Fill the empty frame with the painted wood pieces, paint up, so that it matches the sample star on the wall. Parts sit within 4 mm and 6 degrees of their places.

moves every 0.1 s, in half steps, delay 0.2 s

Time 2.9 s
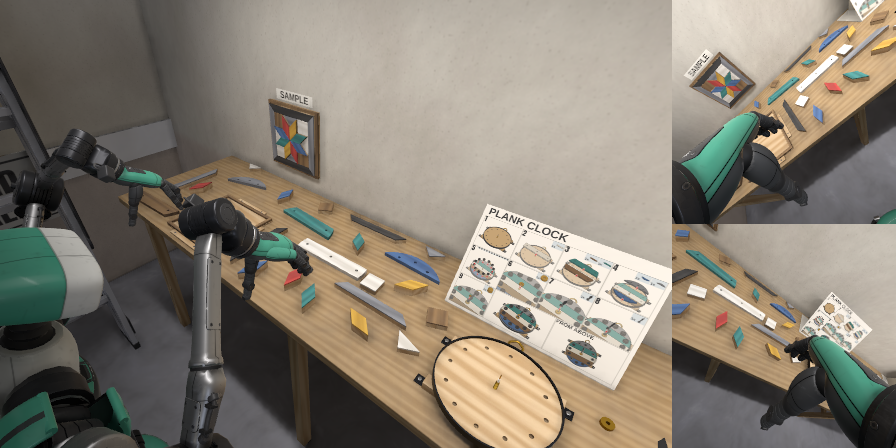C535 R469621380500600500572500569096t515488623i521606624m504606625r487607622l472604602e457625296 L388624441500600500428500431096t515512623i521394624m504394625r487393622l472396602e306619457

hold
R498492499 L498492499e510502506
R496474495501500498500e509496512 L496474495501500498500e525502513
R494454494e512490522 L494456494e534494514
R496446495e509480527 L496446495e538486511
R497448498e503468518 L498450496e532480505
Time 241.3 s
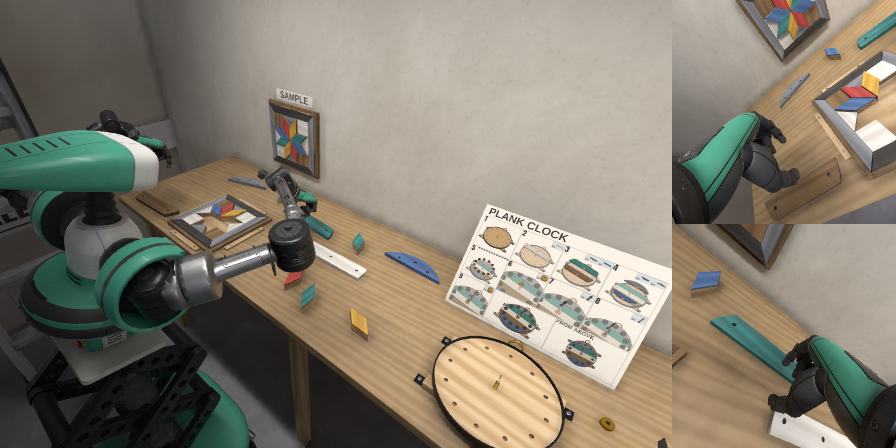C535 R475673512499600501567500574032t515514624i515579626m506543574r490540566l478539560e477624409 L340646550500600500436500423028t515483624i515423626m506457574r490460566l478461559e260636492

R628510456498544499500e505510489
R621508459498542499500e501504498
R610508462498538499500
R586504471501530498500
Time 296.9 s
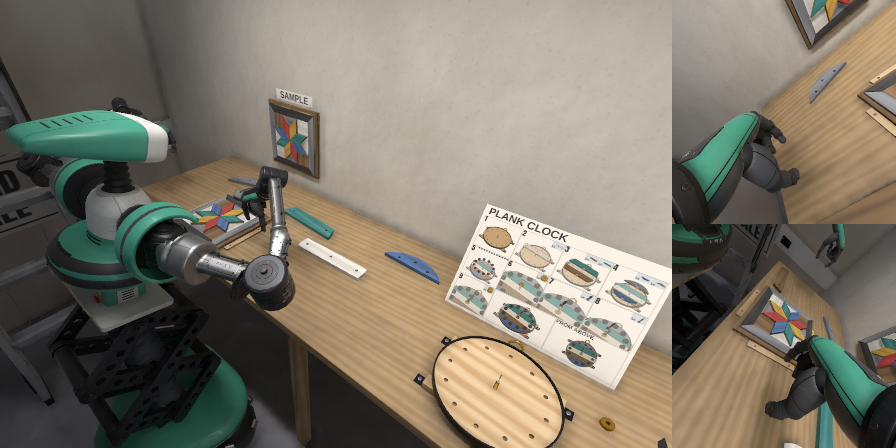C535 R440659483500600501433499574047t515504624i514589625m507543574r490541566l479539560e466634390 L331646586500600500436500423028t515483624i515423626m506457574r490460566l478461559e251636528

R606474431497556501500
R605472433499554502500
R606474434500554500500e458500458
R605474433499554497500
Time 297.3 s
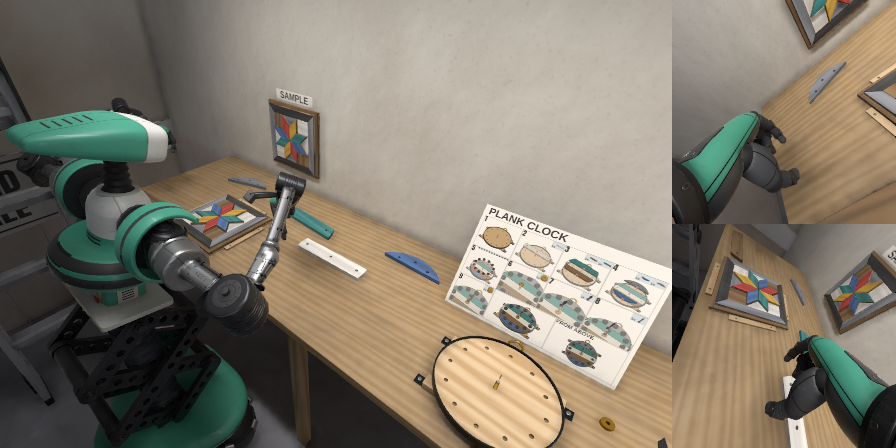C535 R462654469499600500468499595047t515504624i515589625m507543574r490541566l479539560e454631371 L330646586500600500436500423028t515483624i515423626m506457574r490460566l478461559e251636528

R597476438498550499500
R583478445498544499500
R562484461498532499500
R539490475498520499500
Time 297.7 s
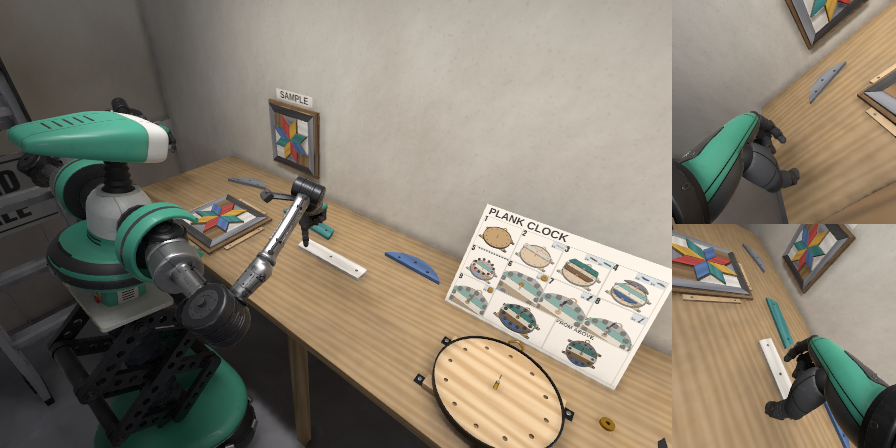C535 R483648456499600501504499600047t515504624i515589625m507543574r490541566l479539560e446630364 L331646586500600500436500423028t515483624i515423626m506457574r490460566l478461559e251636528

R519496488498510499500
hold
hold
hold
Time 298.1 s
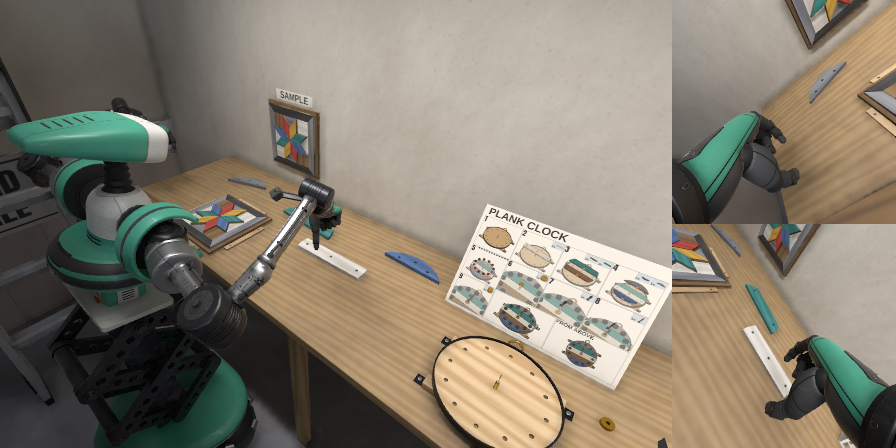C535 R490647451499600500518500598047t515504624i515589625m507543574r490541566l479539560e445629363 L331646586500600500436500423028t515483624i515423626m506457574r490460566l478461559e251636528

hold
hold
hold
hold
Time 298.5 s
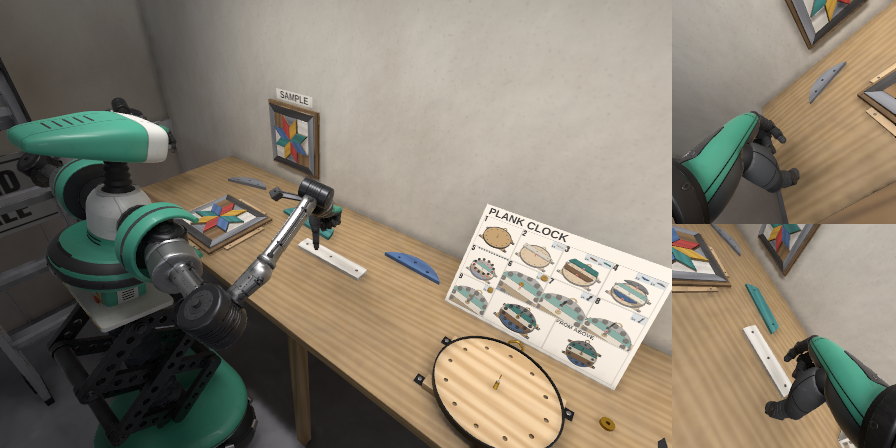C535 R490647451500600500517500598047t515504624i515589625m507543574r490541566l479539560e445629363 L331646586500600500436500423028t515483624i515423626m506457574r490460566l478461559e251636528

hold
hold
hold
hold
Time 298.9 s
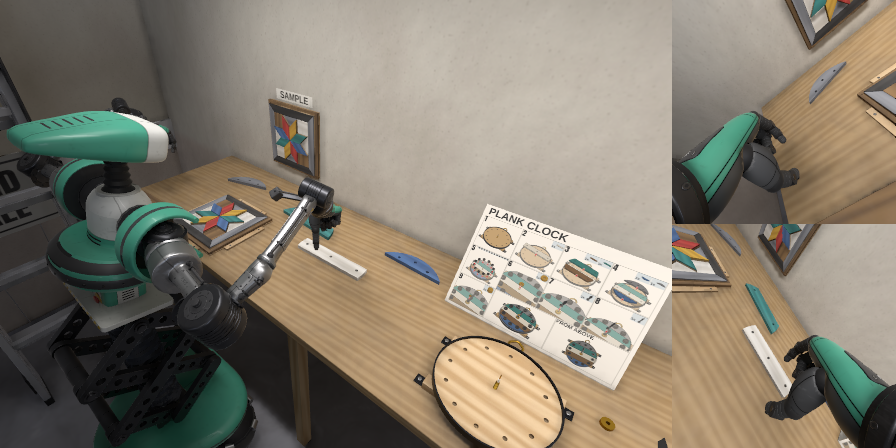C535 R490647451500600500517500598047t515504624i515589625m507543574r490541566l479539560e445629363 L331646586500600500436500423028t515483624i515423626m506457574r490460566l478461559e251636528

done
